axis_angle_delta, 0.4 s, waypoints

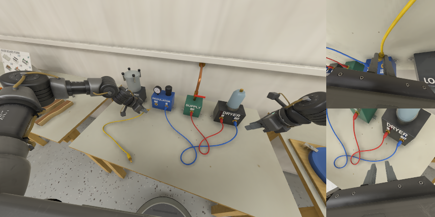R 473 -353 1031, 36 24 -90, 56 -83 0, 26. L 630 188 916, 36 -42 -83, 76 65 0, 15. Base. Camera 131 9 1431, 71 8 -70, 11 -99 0

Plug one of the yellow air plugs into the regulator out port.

right position: 0.0 -0.1 0.0; rotation: -0.26 -0.22 -0.94 0.7
left position: 2.8 -3.1 -0.8; rotation: -0.01 -0.02 1.00 27.5; gripper: 0.0
base: 0.0 0.0 0.0
